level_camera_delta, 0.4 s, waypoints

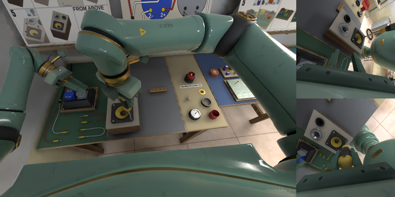R -74 324 182, 1 100 0, 83 -1 -56, 31. L -299 412 295, 72 67 -19, 27 -52 -81, 40. Base. Head -5 59. Camera 598, 0 86 51, 100 0 0

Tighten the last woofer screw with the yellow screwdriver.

R501501499501531500469 L500500500500500500500 B500500500
